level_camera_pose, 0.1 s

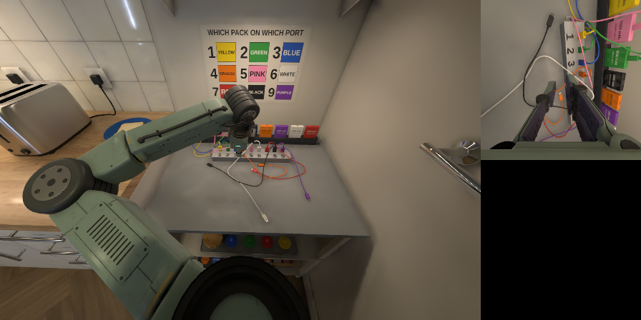R -3 397 456, -2 91 41, 13 -40 91, 18. Base. Head 1 45. Camera 529, 0 70 71, 100 0 0
R499599364498591541513460591018 B500500500 E500500

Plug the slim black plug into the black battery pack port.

R490600364497596528471472591018 E499500
